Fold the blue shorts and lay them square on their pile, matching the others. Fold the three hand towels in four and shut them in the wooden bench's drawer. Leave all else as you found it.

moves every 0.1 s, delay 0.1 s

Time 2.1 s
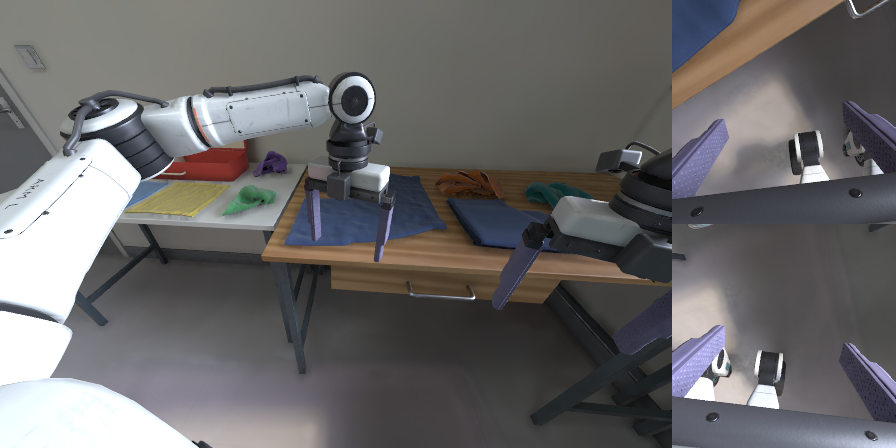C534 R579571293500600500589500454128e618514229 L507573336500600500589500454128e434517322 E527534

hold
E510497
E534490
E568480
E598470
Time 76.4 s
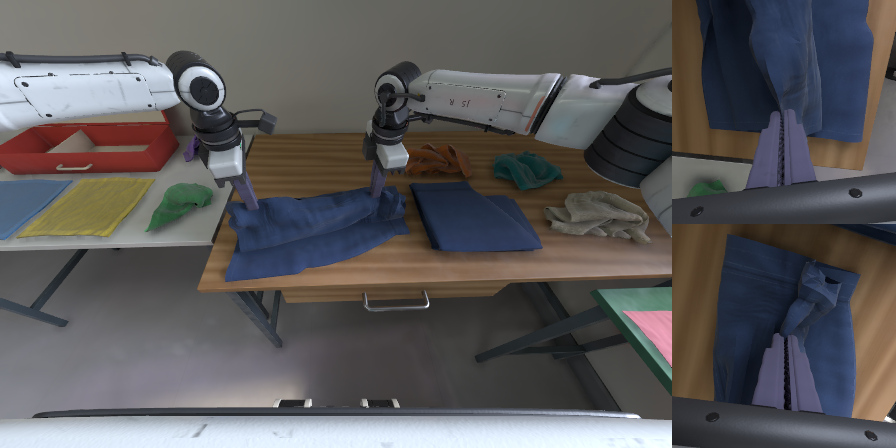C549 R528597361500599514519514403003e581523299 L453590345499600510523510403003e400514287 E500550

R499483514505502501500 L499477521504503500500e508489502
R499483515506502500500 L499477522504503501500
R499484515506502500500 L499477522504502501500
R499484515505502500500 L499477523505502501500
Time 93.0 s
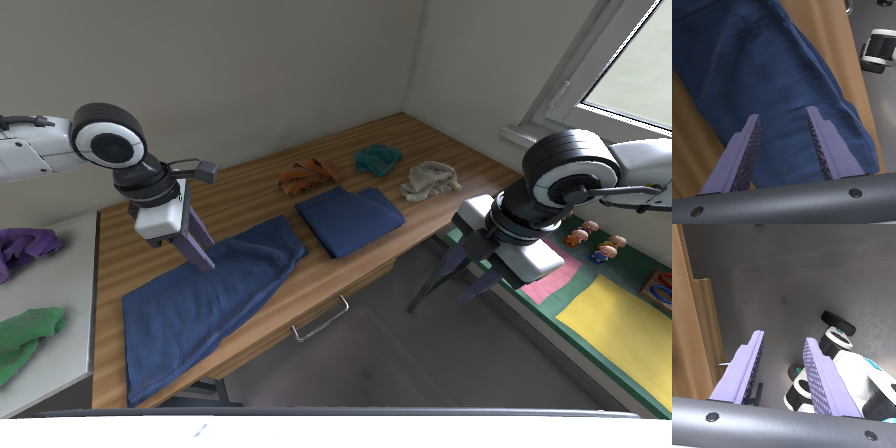C550 R560599296500600501534501406045e628516261 L435599312500600500534500406051e378523270 E500550

B512499421
B512499424
B512499427
B511499432
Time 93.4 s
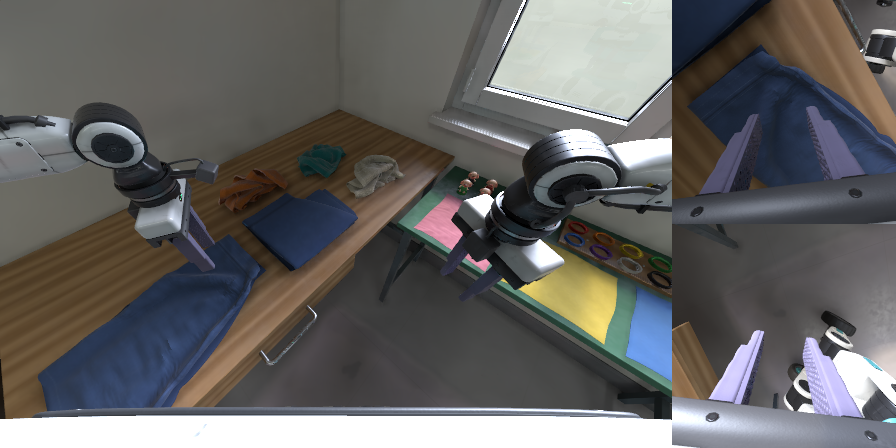C549 R560599296500600501534501406045e628516261 L435599312500600500534500406051e378523269 E500550

B510499437
B509500443
B508500450
R499500500 L499500500 B506500458
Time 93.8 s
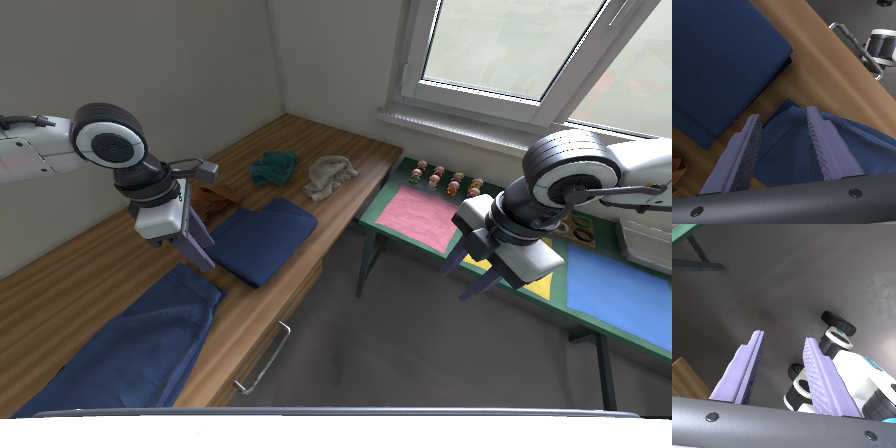C550 R560599296500600501534501406045e628516262 L435599312500600500534500406051e377523268 E500550

B505500465
B504500473
L499500499 B503500482
R499500501 B502500492
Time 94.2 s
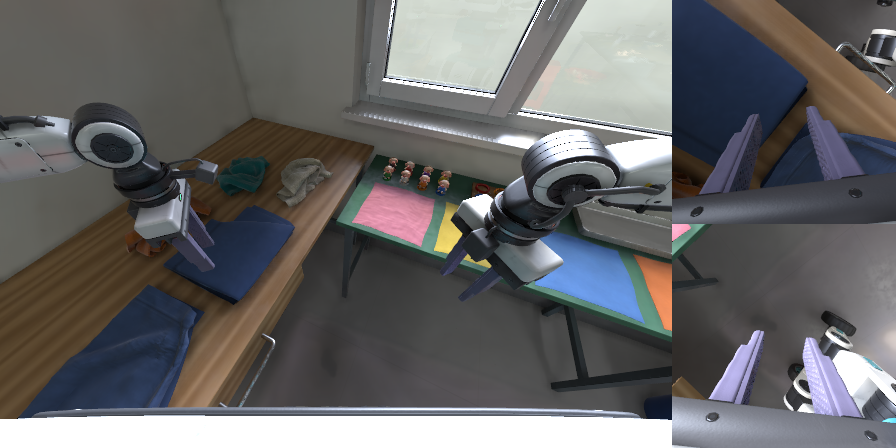C549 R560599296500600501534501406045e627516264 L434599312500600500534500406051e376523266 E500550

B501500501
B502500511
B505500523
L499500500 B508500534
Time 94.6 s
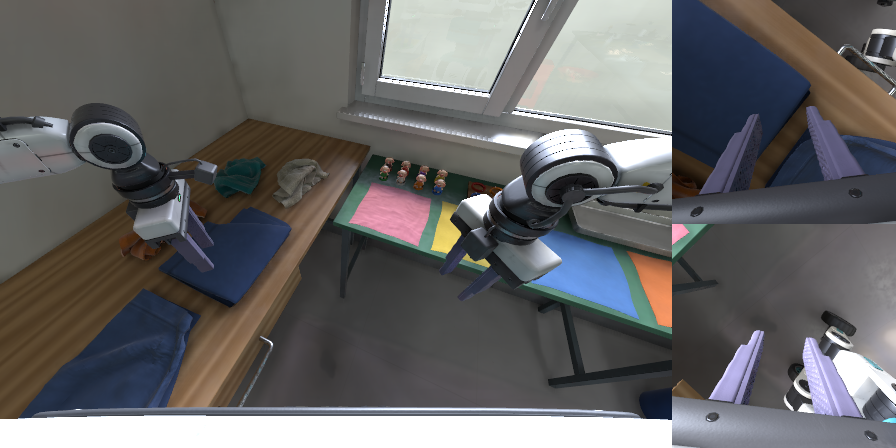C549 R560599296500600501534501406045e626516265 L434599312500600500534500406051e376523265 E500550

R499500501 B510500544
B512500553
L500500499500499500500 B513501561
B515501568
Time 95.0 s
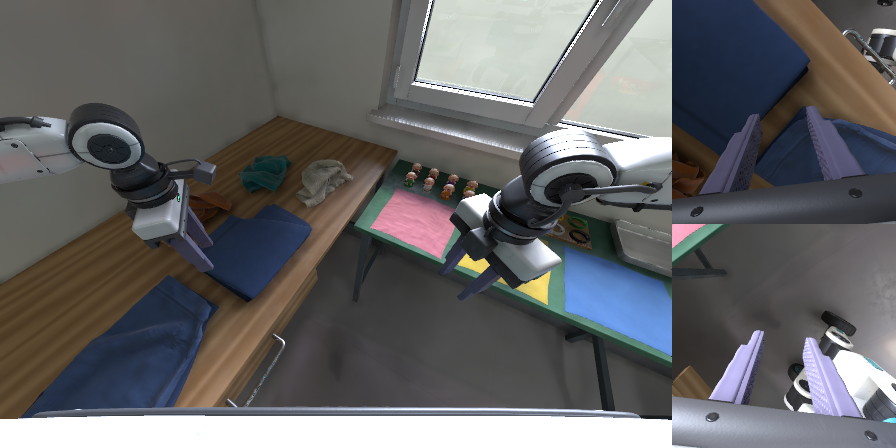C549 R560599296500600501534501406045e625516269 L434599312500600500534500406051e374523262 E500550

L499500500 B516501573
R499500500500499500500 L499500500 B517501576
B517501578
R500500500500500500500 B517501578
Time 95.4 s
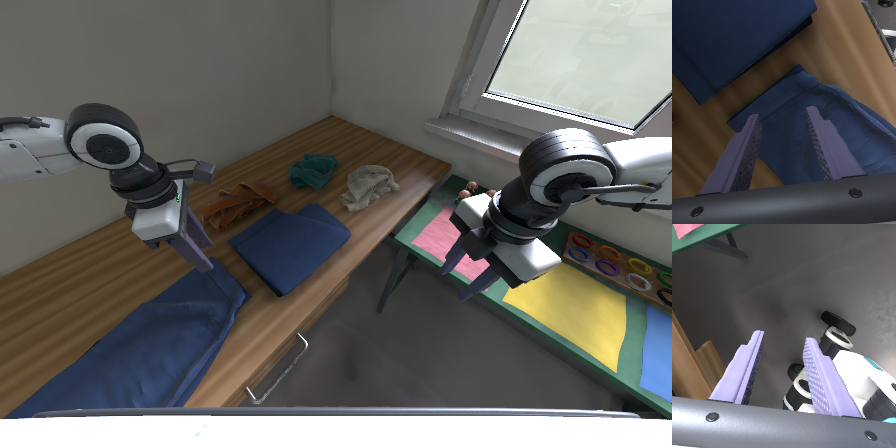C550 R559599296500600500535500406045e624516269 L434599312500600500535500406051e374523261 E500550

B516502576
R500500500 B516502573
B515501569
B514500562
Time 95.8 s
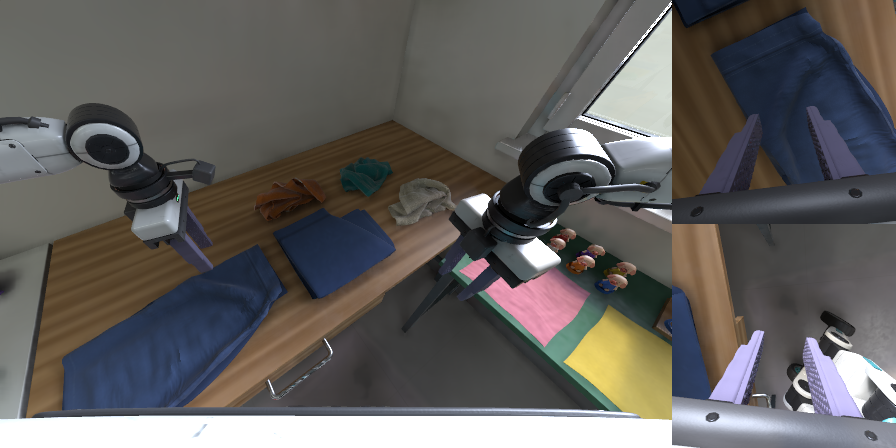C549 R560599296500600500535500406045e625516269 L434599312500600500535500406051e375523262 E500550

B512500554
B510501545
B507501536
L500500500 B505500525
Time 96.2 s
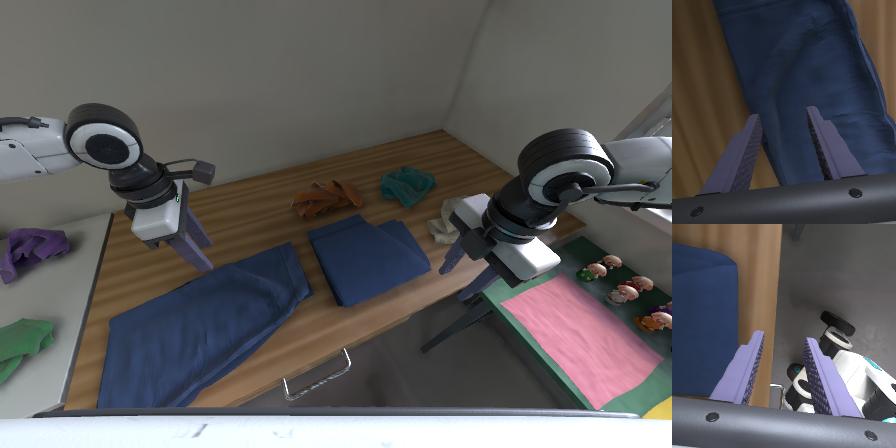C550 R559599296500600500535500406045e625516267 L434599312500600500535500406051e375523263 E500550

R501500499e499496499 L501500500 B503500514
R502500499 L502500501
hold
hold
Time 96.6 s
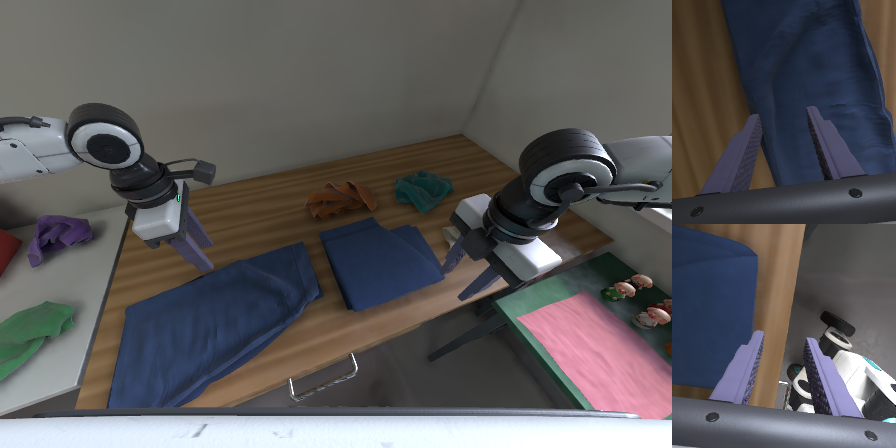C550 R560599296500600500535500406045e626515264 L434599312500600500535500406051e376523265 E500550

hold
L500500500
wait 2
B500500503
B500500515
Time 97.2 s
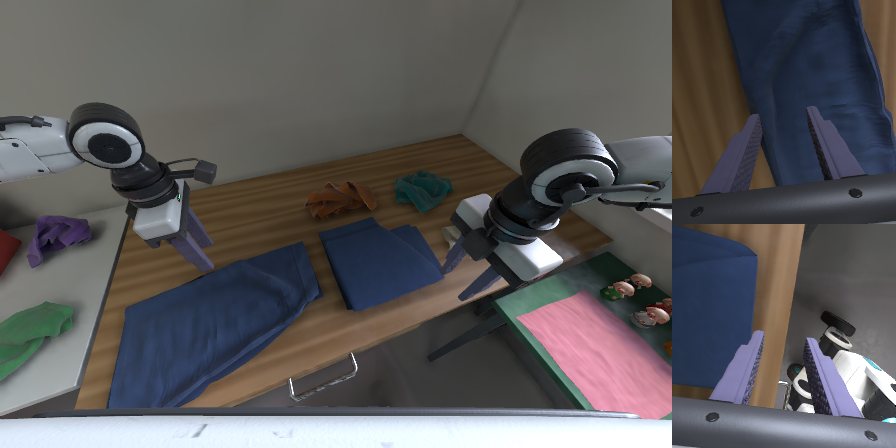C549 R560599296500600500535500406045e626515265 L434599312500600500535500406051e376523264 E500550

B500500533
B500500549
R498500501 L498500499 B500500559
B500500563
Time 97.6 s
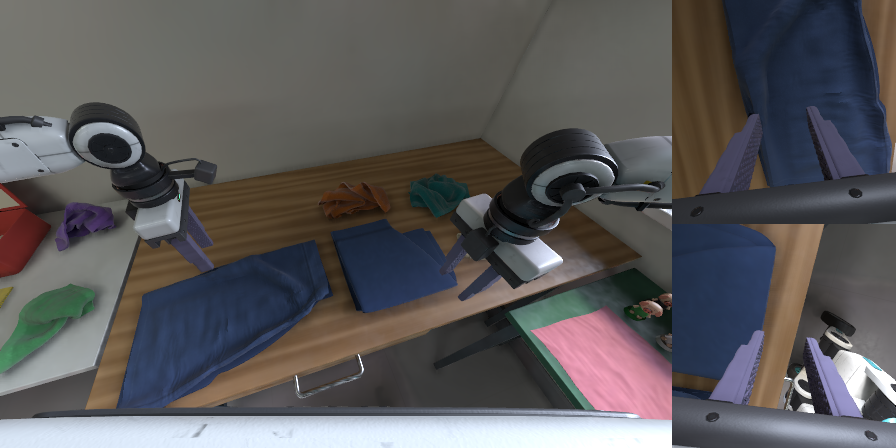C550 R560599296500600500535500406045e625515268 L434599312500600500535500406051e375523261 E500550

B500500562
B500500554
B500500542
R501500499 B500500525
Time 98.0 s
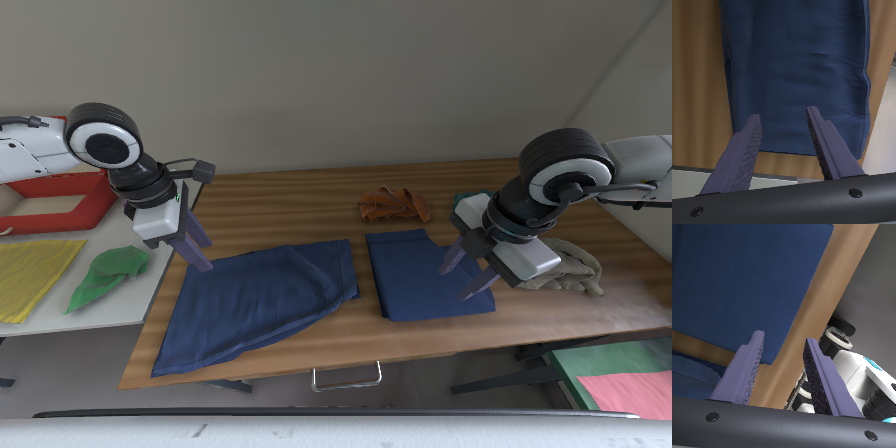C549 R560599296500600500535500406045e625515266 L434599312500600500535500406051e375523263 E500550

L501500501
L502500501
R501500500
hold
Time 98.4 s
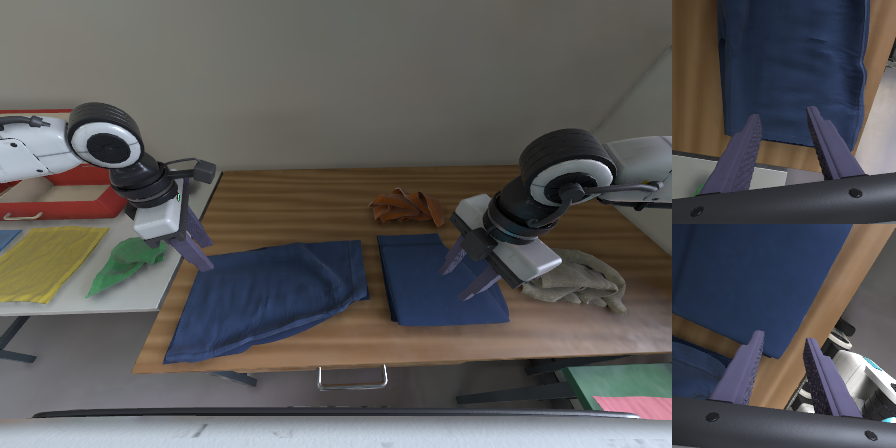C549 R560599296500600500534500406045e626515264 L434599312500600500535500406051e376523265 E500550

hold
hold
hold
R489502498500501501500 L503503504500502500500
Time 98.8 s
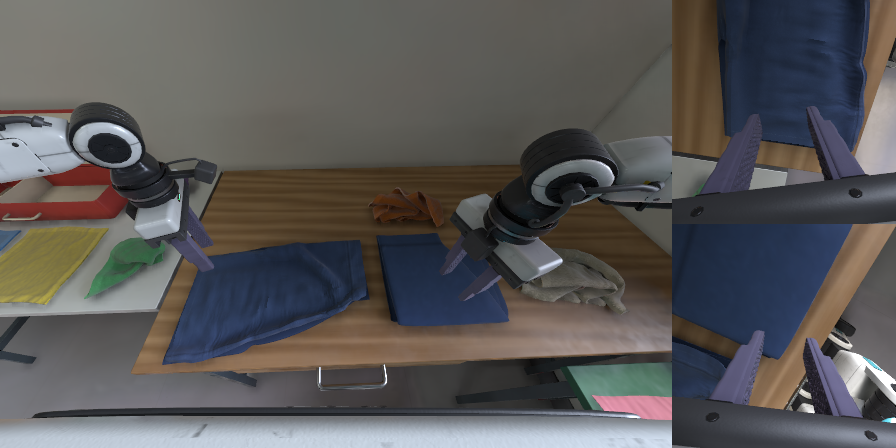C549 R560599296500600500535500406045e626515264 L434599312500600500535500406051e376523265 E500550

R476505496501503503500 L506506509499503500497
R464508494501504504500 L510508515498505500500
R456509493501504505503 L513509518498506499500
R452509492502505506500e473497529 L513510520498507499500
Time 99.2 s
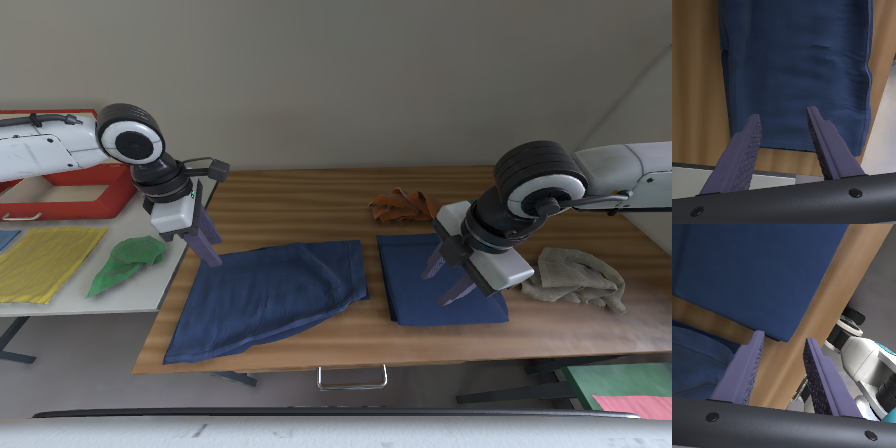C549 R545602294495600502530503405045e619514274 L438602318500600497528497404051e381524272 E500550

R451509491502505507500e470498528 L513510520498507499500
R451509492502505507500 L514510519499507500500
R452509492502505506500 L513510520499506500500
R452509492501505506500 L513511519498506499500
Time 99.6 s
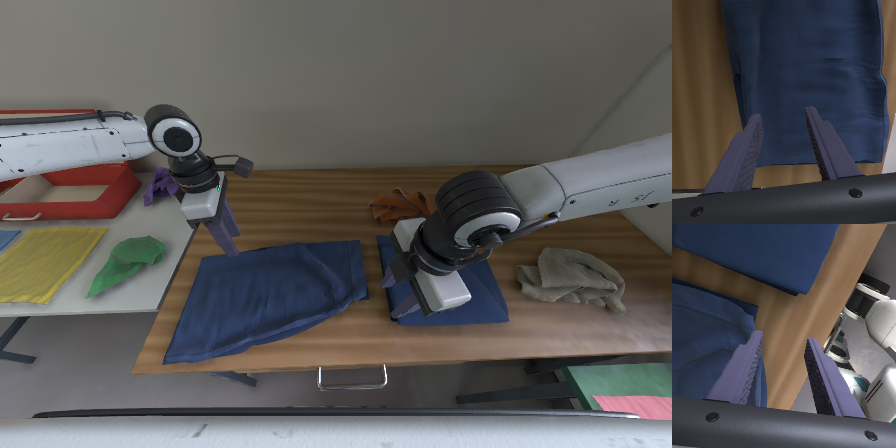C549 R524606290487599506521509403048e604515287 L444607326500600494518494402048e389526281 E500550

R451510493501505507500 L512511519498507499497
R452511493502506507500e462509521 L512511518499507499500
R453511493502506506503e460510519 L512512516499506500500
R453512493502504505500e457514516 L510513515499506500500
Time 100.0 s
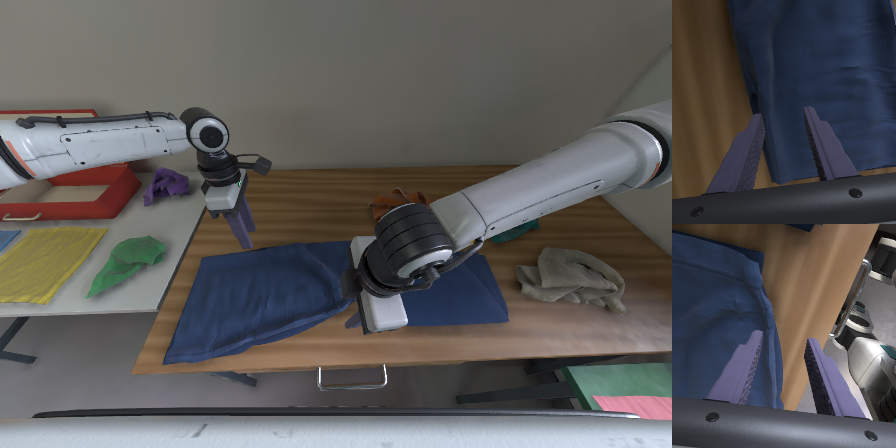C549 R503611287479597509512512401048e586519297 L450612334501600490508490401045e398529288 E500550

R453513494501503505500e458518513 L508514514499505500500
R454515494e457517510 L507515513
R456517494e453518506 L507516511
R457520494e454517503 L506518509
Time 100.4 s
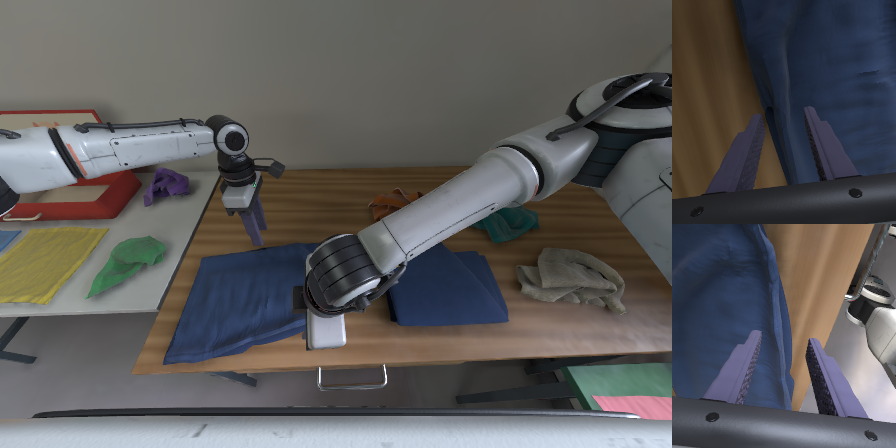C549 R483618284475596511509513401051e566527301 L453619339500599489504489401045e404533292 E500550

R457520495 L505518509
R457521495 L505519509
R459520495 L505519508
R467515496 L504514506
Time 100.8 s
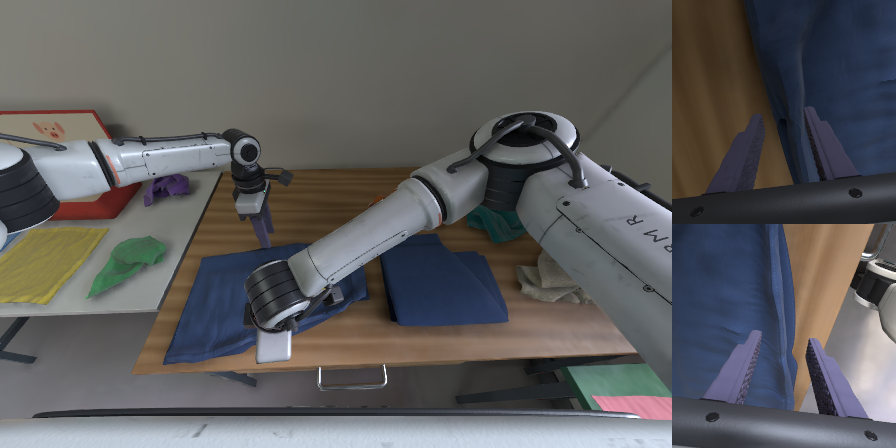C550 R464627281475596510509513401051e546535300 L455627343500599489504489401045e410538295 E500550

R478510497501501501500 L503509504
R490505499 L501504503
hold
R500500501
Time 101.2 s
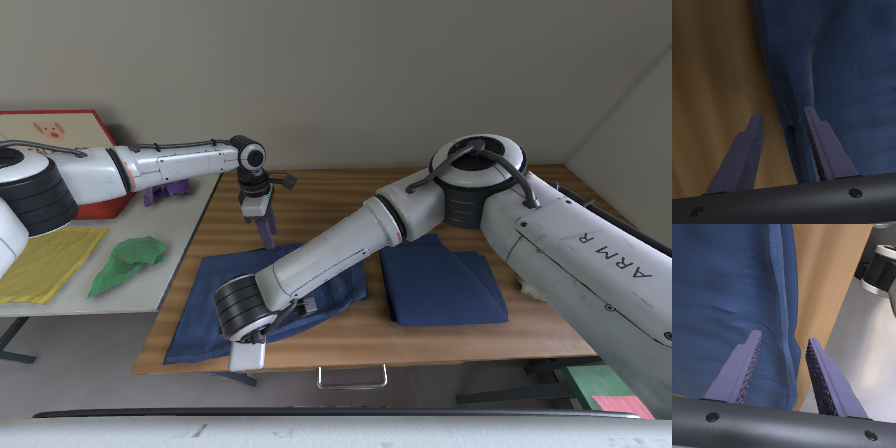C549 R458630281475596512508514401051e541538298 L456630344500599490504490401045e411539295 E500550

hold
R500501500 L500501500
R500503500 L501503499
R500506501500499500497 L501507498
R499510501 L500510497500501500500
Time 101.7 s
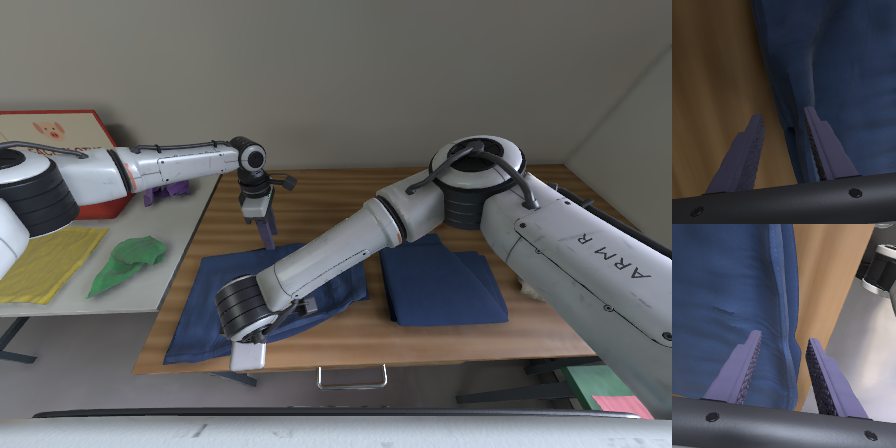C549 R458631281475596511509514401051e541539298 L456631344500599490504490401045e411540295 E500550

R499512501 L500513496e500504500
R500513501 L501514497e500503499
R500513501 L501513498e502505500
R500513500 L500513499e503506500
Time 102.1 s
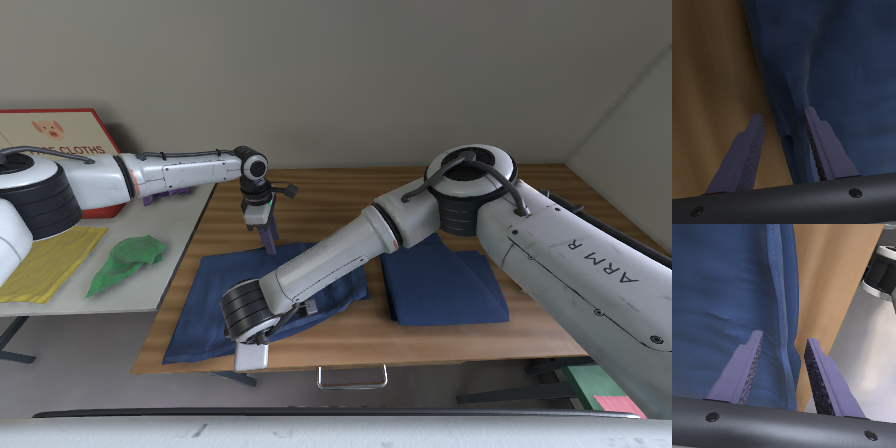C550 R458636281475596511509514401048e540542297 L456636343500599490503490401045e412542295 E500550

R500513500 L499514499
R500511500 L500512500
R500508500 L501508501
L501504500500500499500
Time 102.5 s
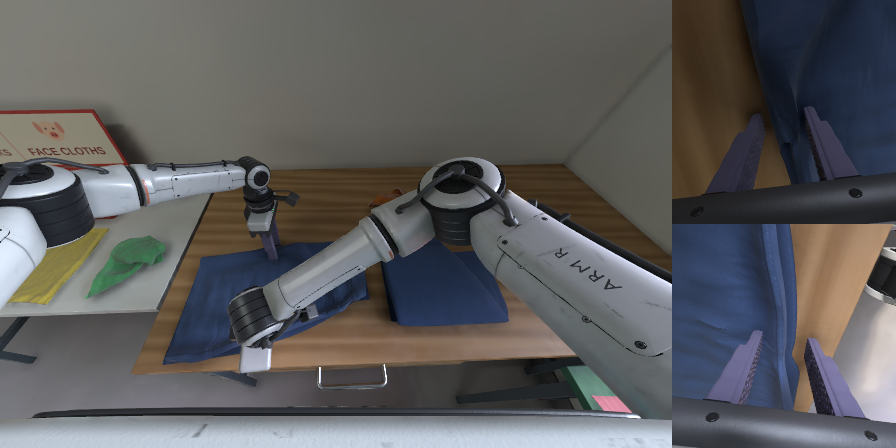C549 R458640281475596511509514401047e539545297 L456641343500599490503490401044e413545296 E500550

L500502500500500499503
hold
hold
L500502500500500500503
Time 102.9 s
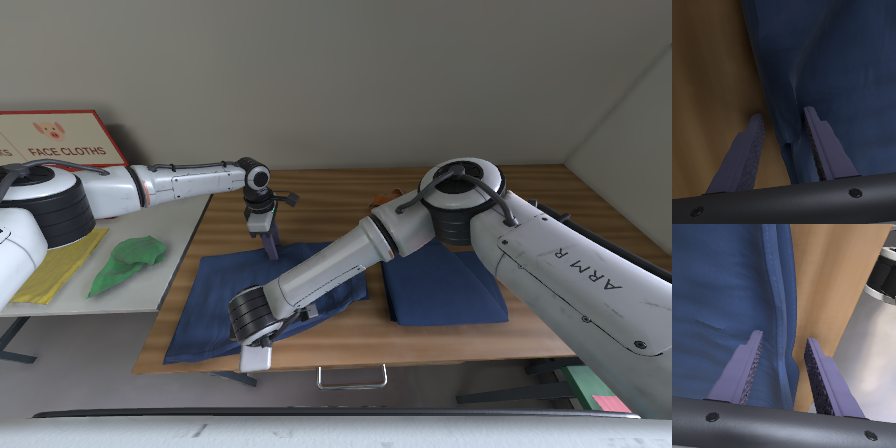C549 R458640281475596511509513401047e540545297 L456641343501599490503490401046e413545295 E500550

hold
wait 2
R500505501500500500493 L500502501500500500494
L500502500
hold
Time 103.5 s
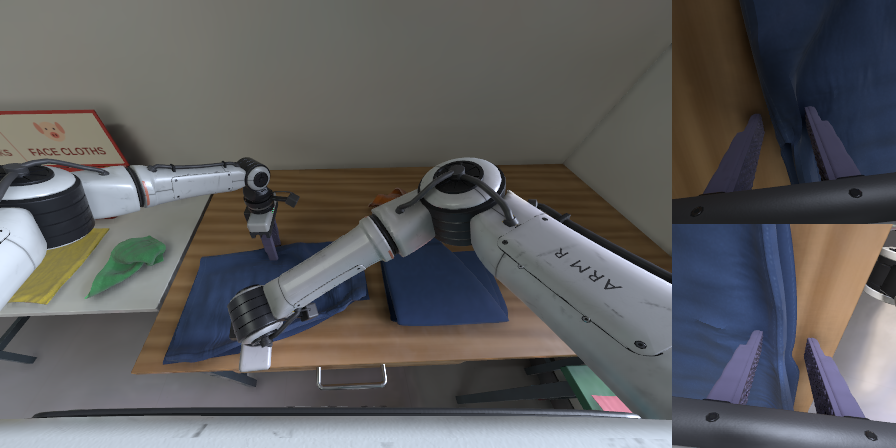C549 R458640282475596510509513401047e540545297 L456641343500600490503490401047e413545295 E500550

hold
hold
hold
R499504505502500500493 L500502500499500500493
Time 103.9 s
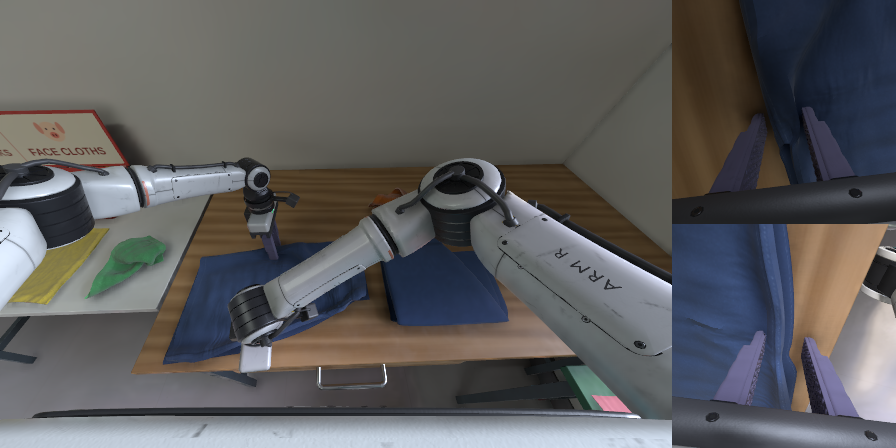C549 R458641281475596509510512401034e540545297 L456641342500599490503490401034e413545295 E500550

R499504506 L500502498
R499503509502501500492 L500502497500500500492
R499503510 L499502496
R499503508502501501492 L499502497500500500493
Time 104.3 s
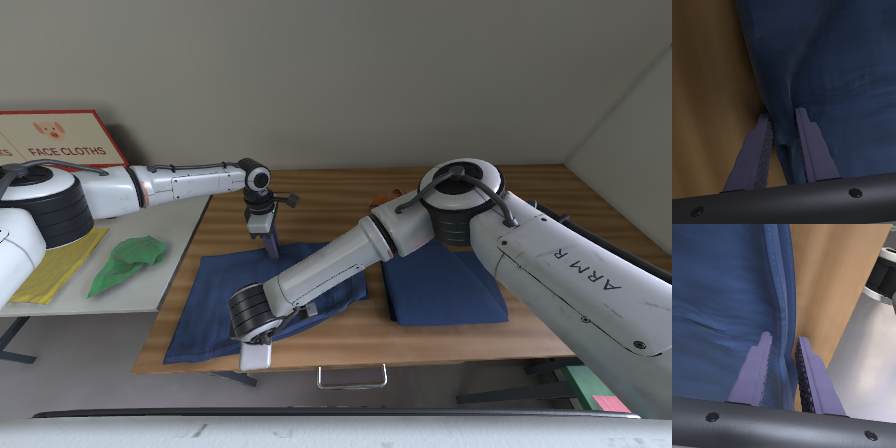C549 R458641282475596509509512401027e540545297 L456641341500599490503490401026e412545295 E500550

R500503508 L499502496
R500503506501500500492 L499502496500500500491
R500503507 L499502496
R500503505500500500494 L499503496500500500494
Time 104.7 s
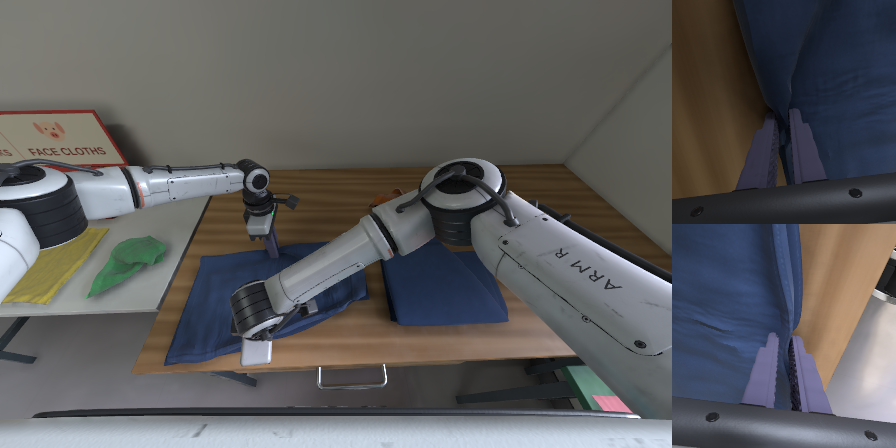C549 R457641284475596511509513401013e540545297 L457641340501600490503490401013e411544295 E500550

R501503506500500500494 L499503495499500500494
hold
R502504504 L499505497
hold
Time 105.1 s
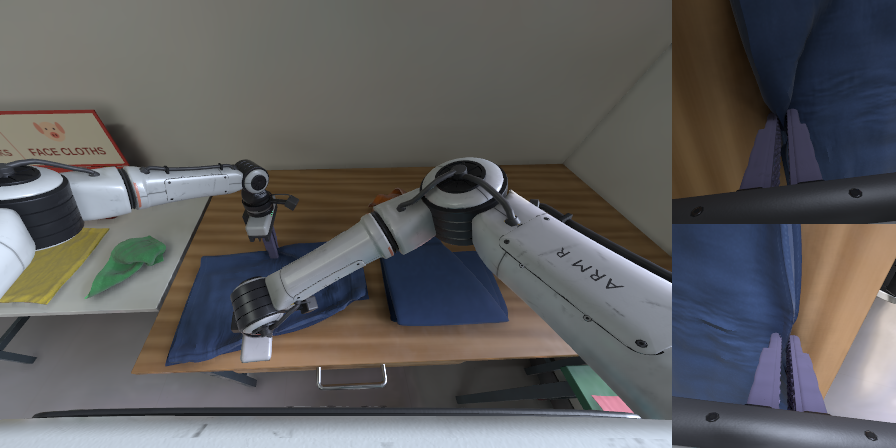C549 R457640285474596511509514401007e540545297 L457641339501599490503490401009e410544295 E500550

hold
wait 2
R503499502 L499499498
R504492502 L499492498
R503485502 L499485499
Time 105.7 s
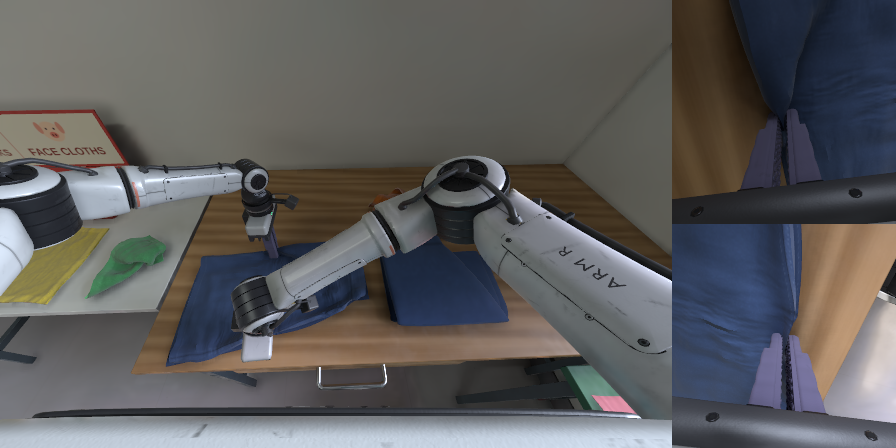C549 R458639285475596511509514401004e541544298 L457639339501599489503489401006e410543294 E500550

R503480501500500500495 L499480500
R502480500 L500480500
R503483500 L500483500e496488499
R501490500e500489501 L500490501
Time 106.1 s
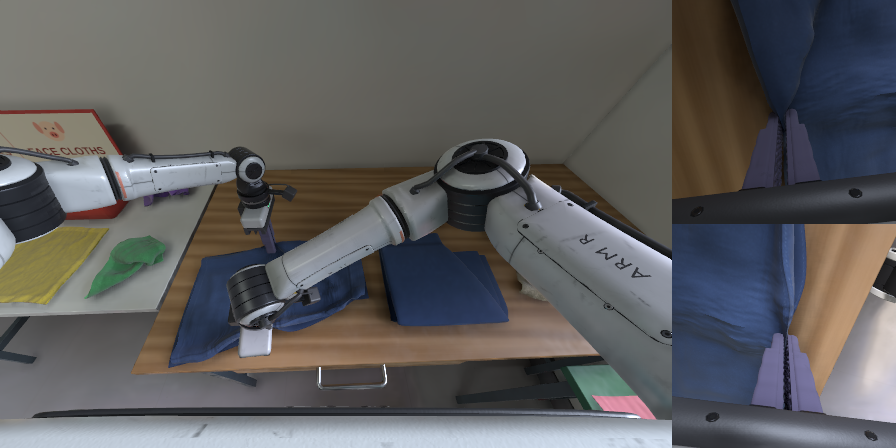C549 R459630285474596511509514401003e544539299 L456631339501599490503490401006e408538294 E500550

Re499495500 L500497500500500500500
hold
hold
hold
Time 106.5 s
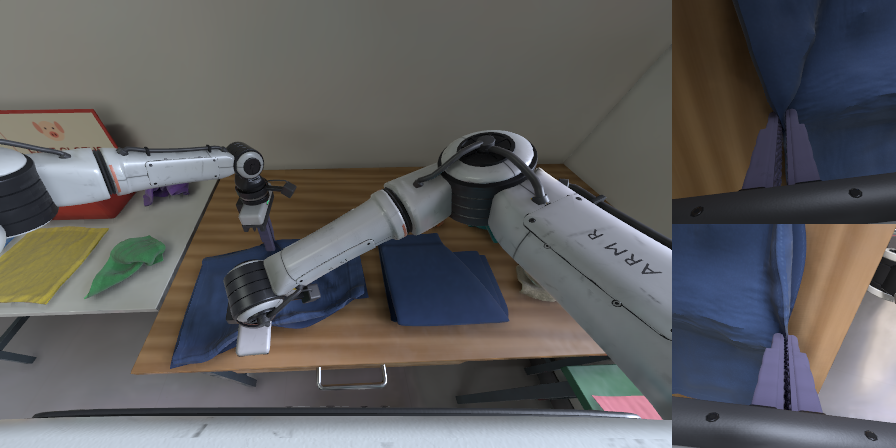C549 R459630285475596511509514401003e543538299 L456630338501599489503489401006e408538294 E500550

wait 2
R500503499499500499500
R499507498497500499500
R499511498496500499500
R499513498495500498500
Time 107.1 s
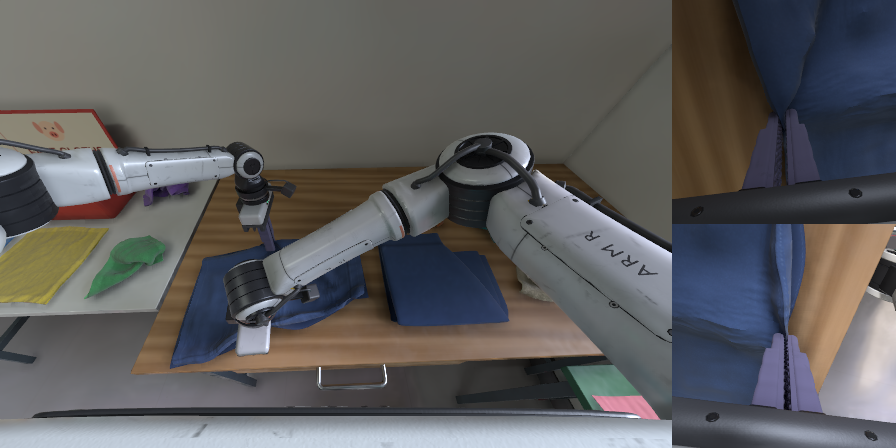C549 R459632285476597508509511401003e543540298 L456630339501599489503489401006e408538294 E500550

R498511498496500498500
R498507498497500499500
R500503499
hold
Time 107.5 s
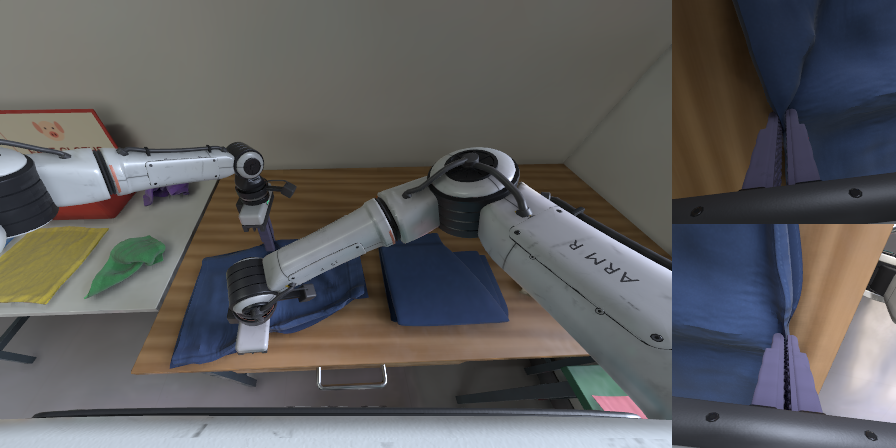C549 R458636284478597503509505401003e542542298 L456630338501599489503489401006e408538294 E500550

hold
hold
R499500501499499500533
R498499503499499500540
